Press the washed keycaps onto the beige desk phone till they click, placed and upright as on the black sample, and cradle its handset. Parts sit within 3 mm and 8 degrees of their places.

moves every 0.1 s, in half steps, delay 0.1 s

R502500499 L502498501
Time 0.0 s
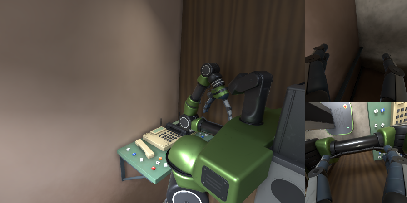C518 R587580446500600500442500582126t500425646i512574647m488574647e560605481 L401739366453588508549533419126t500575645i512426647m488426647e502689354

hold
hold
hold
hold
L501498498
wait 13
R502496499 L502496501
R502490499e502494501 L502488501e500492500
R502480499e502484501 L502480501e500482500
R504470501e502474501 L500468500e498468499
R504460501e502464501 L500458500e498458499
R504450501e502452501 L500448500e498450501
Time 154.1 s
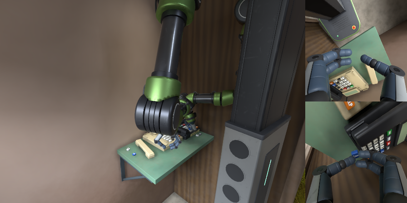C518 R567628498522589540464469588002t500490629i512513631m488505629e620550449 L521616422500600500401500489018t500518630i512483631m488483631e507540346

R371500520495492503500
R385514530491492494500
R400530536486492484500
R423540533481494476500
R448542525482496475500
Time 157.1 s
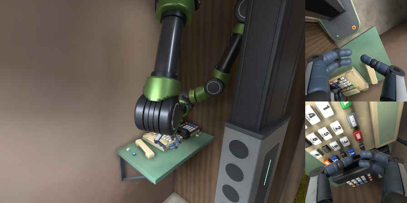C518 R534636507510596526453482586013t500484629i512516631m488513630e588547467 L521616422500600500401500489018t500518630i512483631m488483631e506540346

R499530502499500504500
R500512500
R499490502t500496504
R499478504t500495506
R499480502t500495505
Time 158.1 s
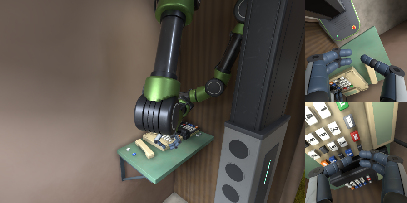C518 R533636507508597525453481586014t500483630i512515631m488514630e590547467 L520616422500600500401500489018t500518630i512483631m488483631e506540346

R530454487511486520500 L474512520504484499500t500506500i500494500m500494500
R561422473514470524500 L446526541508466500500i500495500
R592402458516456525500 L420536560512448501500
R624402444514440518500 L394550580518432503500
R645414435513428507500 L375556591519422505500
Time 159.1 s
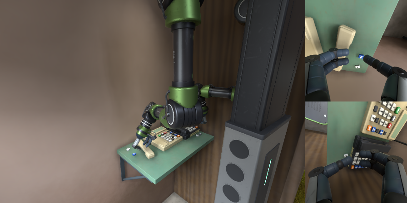C518 R573615489478594526411470533014t500484630i512515631m488514630e639545436 L484634449489598516437505423030t500524630i512477631m488477631e528550374

R653498429487420457500 L379552588512426516500
R641502436482426458500 L405538568509442513500
R622506445479436463500 L434526547506458510500
R594510459479452472500 L464514526
R566510470482466481500
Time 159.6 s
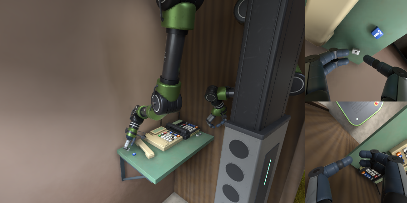C518 R601615476494600507401495484014t500484630i512515631m488514630e657535425 L463643465474595515475508404030t500524630i512477631m488477631e516549403

R536508481489482489500
L498498499
hold
hold
hold
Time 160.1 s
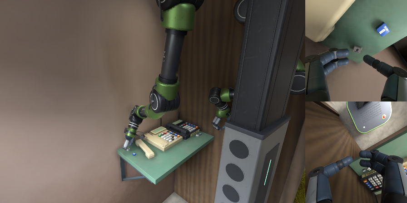C518 R608617473500600500404500474014t500484630i512515631m488514630e658532422 L461643465473595515477508403030t500524630i512477631m488477631e514548406

hold
hold
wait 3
L501510498500494500500t500495500i500505500m500505500
L501518496500488500500
L501522496500488500500t500495500i500505500m500505500
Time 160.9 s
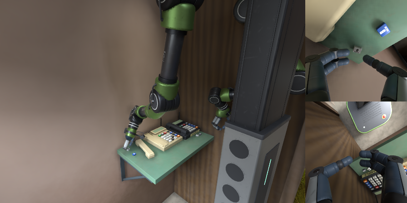C518 R608617473500600500404500474014t500484630i512515631m488514630e658533422 L461644465473595514478508403028t500523630i512478631m488478631e514548406

L501518496t500495500i500505500m500505500
Lt500495500i500505500m500505500
Lt500495500i500505500m500505500
Lt500495500i500505500m500505500
Lt500500499i500500499m500505500
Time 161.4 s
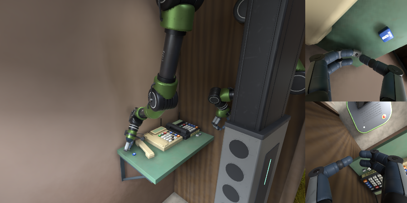C518 R608617473500600500404500474014t500484630i512515631m488514630e658533422 L461647465472595513483508402012t500515630i512485631m488486631e513547409

Li500500499m500505500
Lt500501499m500505500
L500500500m500505500
Lt500499500m500500499
Lt500497499i500502499m500500499
Lm500500499
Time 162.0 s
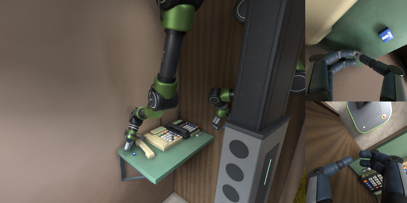C518 R608617473500600500404500474014t500484630i512515631m488514630e658533422 L461647465472595513483508402009t500515629i512485631m488493630e513547409

hold
Li500503499
L501498498
L501496498
L504482499502496501500t500498499
L512458501504488501500i500503499m500501500
L526432505505472503500t500498499
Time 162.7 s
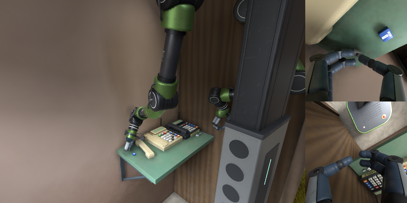C518 R608617473500600500404500474014t500484630i512515631m488514630e658533422 L461647465472595513483508402007t500513629i512486631m488493630e513548409

L543410509509454504500
L567418514512430503500t500497499i500503499
L590442520516408502500m500501499
L606470522515388498500t500496498i500504498m500502499
L618488525515376491500i500505498
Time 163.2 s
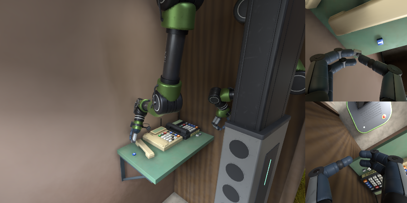C518 R608617473500600500404500474014t500484630i512515631m488514630e658533422 L471632467466594509517515403005t500513629i512486631m488494630e517549404

L621494526512368487500
L625498527509366482500t500496498m500501500
L625498527506364479500
R499498498 L626498525502364478500i500506497m500501500
L626498525498364477500t500496498
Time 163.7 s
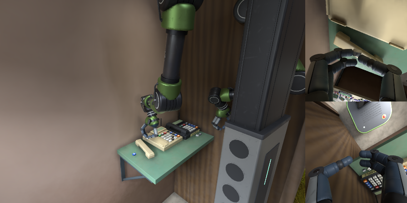C518 R608617473500600500404500474014t500484630i512515631m488514630e658533422 L495631473473596488587519454004t500512629i512486631m488496629e517548408

L626498525495364478500
L624500524494364482500
R501500498 L620500523493368486500
L610504521492378490500
L594512519494396492500
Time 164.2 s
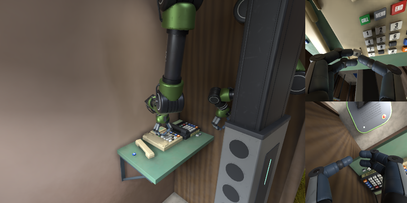C518 R608616473500600500404500474014t500484630i512515631m488514630e658533422 L520631478503597474590508543004t500512629i512486631m488497629e520549404

L575520514495418495500
L553524512497442497500
L531522506499462498500
L515514504
Lt500498500i500505498m500499501
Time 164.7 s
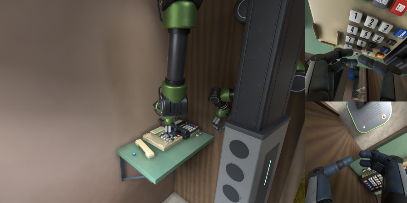C518 R608617473500600500404500474014t500484630i512515631m488514630e658533422 L535634481520595477555509583004t500512629i512486631m488497629e522550398

Lt500499500m500498501
Li500504498
Lt500498499
L501500498
L499504498
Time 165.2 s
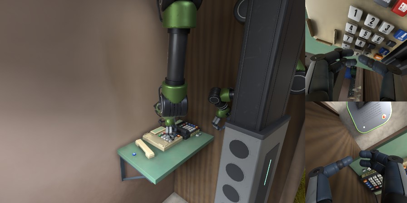C518 R608617473500600500404500474014t500484630i512515631m488514630e658533422 L536635481522595478552508585005t500513630i512487631m488495630e522550398

L499510496
L499512496
L501510498
L501506498
hold
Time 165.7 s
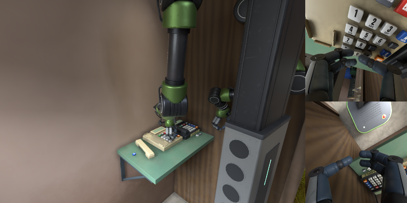C518 R608617473500600500404500474014t500484630i512515631m488514630e658533422 L536637481522595478552508585005t500513630i512487631m488495630e522550398

hold
hold
L501502498t500499499i500502499
L501500498499500502500t500499500i500501500
L501492498499502510500t500502500i500498500m500498500
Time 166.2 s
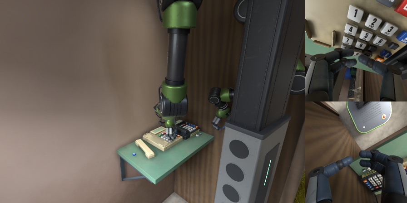C518 R608617473500600500404500474014t500484630i512515631m488514630e658533422 L536637480522595478552508585005t500513629i512487631m488495630e522550398

L501484498497504518500t500503500i500497500m500497500
L493482488496506524500t500505500i500495500m500494500
L487490480496506524500i500497500m500490501
L485512479497504518500t500502500
L491530485m500494501
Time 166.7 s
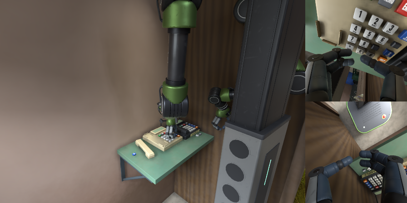C518 R608617473500600500404500474014t500484630i512515631m488514630e658533422 L535635479510596475553516584014t500518630i512483631m488489630e523550397

L495532495m500497500
L497524495
L496504493
L494484492498500501500t500504504
L494480492t500505505
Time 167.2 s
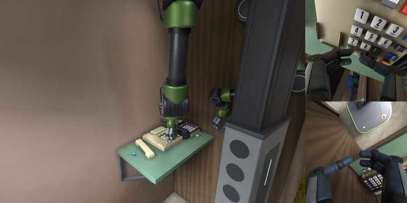C518 R608617473500600500404500474014t500484630i512515631m488514630e658533422 L534638478506597476553518583015t500516627i512483631m488483630e523550397

hold
Lt500501501
Lt500499499
hold
hold
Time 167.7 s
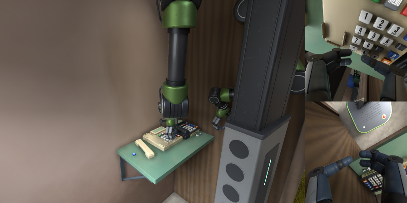C518 R608616473500600500404500474014t500484630i512515631m488514630e658533422 L533635477506597475552519583019t500519630i512483631m488483630e523550395

hold
L499494498500506500500t500504500i500496500m500496500
L495490497500512500500
L491488496502526501500
L484490492502538499500
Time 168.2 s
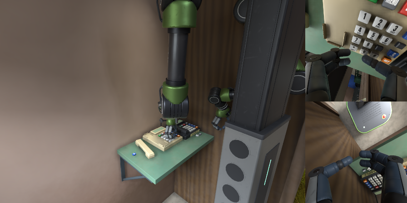C518 R608617473500600500404500474014t500484630i512515631m488514630e658533422 L533635477504597475556519581025t500522630i512480631m488480630e523550395

L478492490502556499500
L471496486502572499500
L463498482504590499500
L458500481504604499500
L450500477504620499500
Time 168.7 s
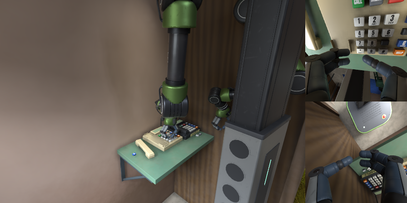C518 R608617473500600500404500474014t500484630i512515631m488514630e658533422 L527633475493597477586517548026t500522630i512479631m488479631e523550397

L446498476502632499500
L443498473500640500500
L441498472500644500500
L439500472498646501500
L440500470498646501500
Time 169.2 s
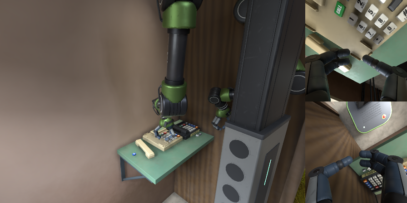C518 R608617473500600500404500474014t500484630i512515631m488514630e658533422 L516633470479598494590517460026t500523630i512479631m488479631e522550399

L440500470495646503500
L438498469495644505500
L437498471494644507500
L436498469492646508500
L435498471491646510500
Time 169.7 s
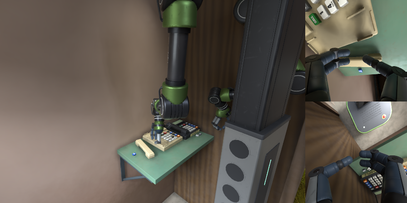C518 R608617473500600500404500474014t500484630i512515631m488514630e658533422 L505634466481597512523517404026t500523630i512479631m488479631e522550394

L435498471491648510500
L435500471493646511500
L433500470493648511500
L433498472495646511500
L434498474495646511500
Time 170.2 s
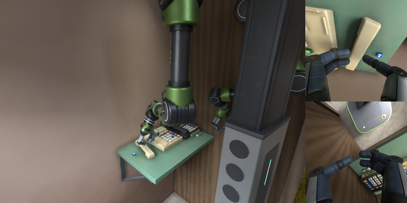C518 R608617473500600500404500474014t500484630i512515631m488514630e658533422 L491634460497598521423511437026t500523630i512479631m488479631e525550381

L438498475497638510500
L442498476498628508500
L447498480500612508500
L452500485502598507500
L459516489502580507500
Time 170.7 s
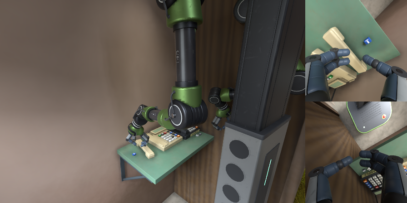C518 R608616473500600500404500474014t500484630i512515631m488514630e658533422 L481634456511598515401509514026t500523630i512479631m488479631e531549373

L468536489503564505500
L475552493503546505500
L483556493501530504500
L490542497
hold
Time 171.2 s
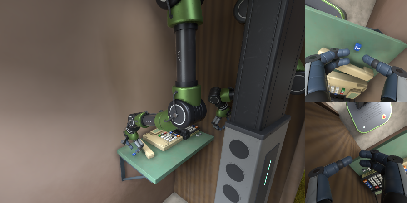C518 R608616473500600500404500474014t500484630i512515631m488514630e658533422 L475641454514598511417506555026t500523630i512479631m488479631e532550377

hold
hold
hold
hold
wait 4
L502510501t500494500i500505500m500505500
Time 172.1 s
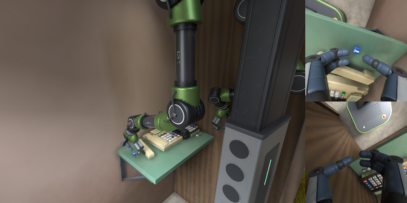C518 R608616473500600500404500474014t500484630i512515631m488514630e658533422 L474644454513599510418505557026t500523630i512479631m488479631e531550378

L502518501
L500522500501498498500t500494500i500505500m500505500
L501518498t500494500i500505500m500505500
Lt500494500i500505500m500505500
Lt500494500i500505500m500505500
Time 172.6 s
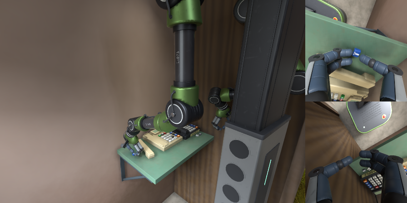C518 R608616473500600500404500474014t500484630i512515631m488514630e658533422 L474647454514598511418506557014t500516630i512484631m488485631e530550380

Lt500494500i500505500m500505500
L500500500t500500499i500500499m500505500
Lm500505500
Lm500505500
Lt500497499i500503499m500500499
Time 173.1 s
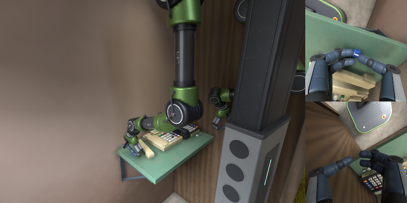C518 R608617473500600500404500474014t500484630i512515631m488514630e658533422 L475647454514598511418506557005t500512630i512486631m488493631e530550380

Lt500494498i500504499m500500499
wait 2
Li500505498
Li500506497m500501499
hold
L501498498
L505482503
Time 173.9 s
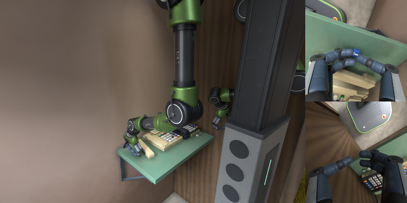C518 R608616473500600500404500474014t500484630i512515631m488514630e658533422 L474647454514598511418506557002t500509629i512486631m488494629e530550380

L514456510t500496498i500507496m500501499
L535434526
L559424543500498500500
L585434562500496500500
L607458580500494500500
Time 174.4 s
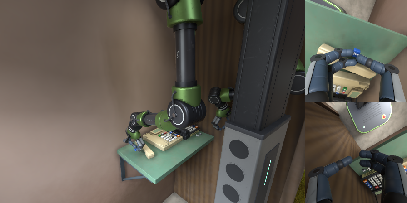C518 R608616473500600500404500474014t500484630i512515631m488514630e658533422 L478640456514598511418506557001t500509629i512486631m488495628e531550376

L622480592500494500500
L631494599502494501500
L635500600501494498500
L636500602501494498500
L636500602501494498500
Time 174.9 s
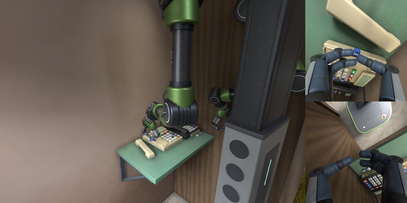C518 R608616473500600500404500474014t500484630i512515631m488514630e658533422 L503633475512599511415505553001t500509629i512486631m488495628e525550379

L637500600501494498500
L630500594501494498500
L616504585501494498500
L594508568
L568510549
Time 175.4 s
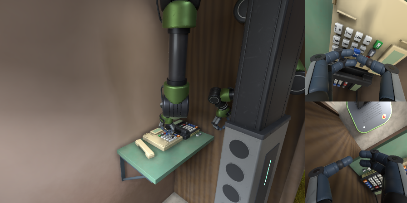C518 R608617473500600500404500474014t500484630i512515631m488514630e658533422 L527634493512599512413505550001t500509629i512486631m488495628e525550399

L542508530
L521504514
hold
hold
hold
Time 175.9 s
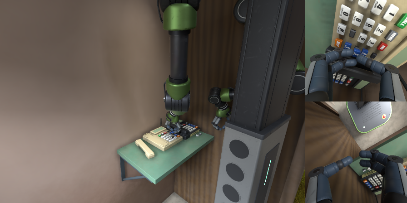C518 R608617473500600500404500474014t500484630i512515631m488514630e658533422 L538635502513599512413505548001t500509629i512486631m488495628e528548408

hold
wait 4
L499504498500502500500
L499510498500504500500
L499512498
L499510498
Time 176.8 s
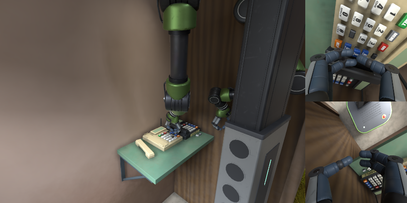C518 R608617473500600500404500474014t500484630i512515631m488514630e658533422 L538636501513598512413506550001t500509629i512486631m488495628e528548408

L499506498
hold
hold
hold
L499502498t500497499i500506497
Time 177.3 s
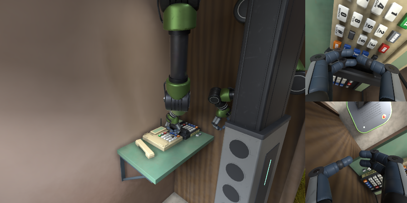C518 R608617473500600500404500474014t500484630i512515631m488514630e658533422 L538638501513598512414505550001t500509629i512486631m488495628e528548409

L499500498t500499500i500502499
L498492499498502493500t500501500i500499500m500499500
L499484498493502488500t500502499i500497500m500498500
L508482492491504481500t500504499i500496500m500496500
L519490484489504480500t500506500m500493501
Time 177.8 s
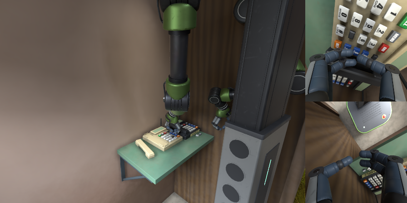C518 R608617473500600500404500474014t500484630i512515631m488514630e658533422 L538636501517598509414510550004t500510629i512485631m488494628e528548408

L519510484i500501500m500493502
L511528489m500494502
L505530495
hold
L502502494t500503503
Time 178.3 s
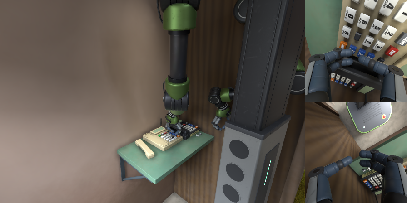C518 R608616473500600500404500474014t500484630i512515631m488514630e658533422 L541638500524597505416518551011t500513626i512485631m488486630e527548409

L502484494t500504504
L502482494t500504505
L501484496t500503504
L501490498501500498500t500500501
Lt500499499
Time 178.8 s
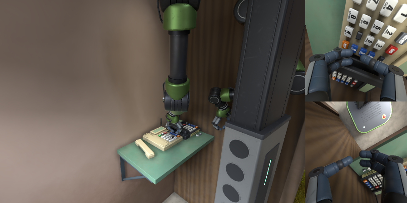C518 R608617473500600500404500474014t500484630i512515631m488514630e658533422 L541636499524597505416518551015t500518631i512485631m488486630e527548408

L499498498
hold
Rt500497500i500503500m500504500 L498498491
L497494479499502502500
R494504507498496499500 L492486450498504506500
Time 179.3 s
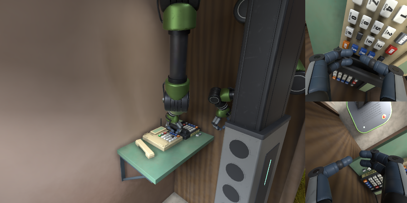C518 R608617473500600500404500474016t500482630i512516631m488516630e658533422 L541635499525597505416519551014t500516630i512485631m488486630e527548407

R487512519499494498500 L489476416497508510500
R474526543498486493500 L484468382499512512500
R458544572497478487500 L481460354498516514500
R443558597494472482500 L476456339498516516500
R435566613495468478500 L476454332498518516500
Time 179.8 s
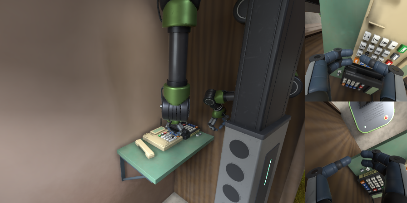C518 R604622481504600498406504466020t500481630i512518631m488518630e650537423 L538630479518598503419513557014t500516630i512485631m488486630e524551390

R433570619496466476500 L474454332497518518500
R433570619498466477500 L475454330497518518500
R441562604499470479500 L477454337500516516500
R453548583500476484500 L479458345500516515500
R469530554501484490500 L482464371499514512500
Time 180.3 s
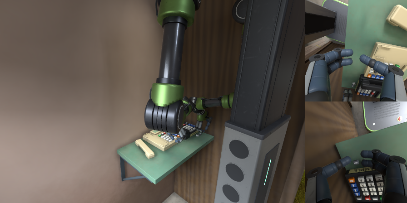C518 R591635504520598498418516446020t500481630i512518631m488518630e626549441 L533621446506600501425504566014t500516630i512485631m488486630e512546359

L486474403499510510500
L491484440498506506500
R499502502502498501500 L496492468
hold
R502500501
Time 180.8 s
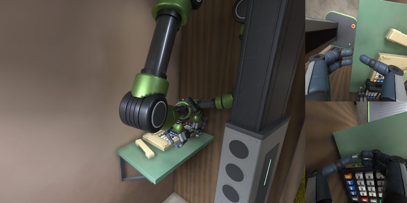C518 R588638509524597499421519441020t500481630i512518631m488518630e619550447 L530617430500600500429500570014t500516630i512485631m488486630e497538348

hold
hold
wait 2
L504500501
hold
hold
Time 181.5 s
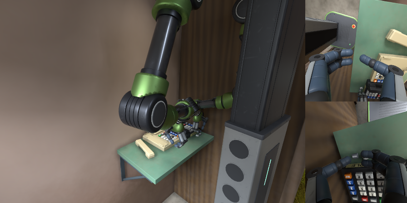C518 R588638509523597500421519441020t500481630i512518631m488518630e619550447 L531617430501600500429500570014t500516630i512485631m488486630e497538348

hold
hold
R501516498
R502530499
R502536501
R502532501
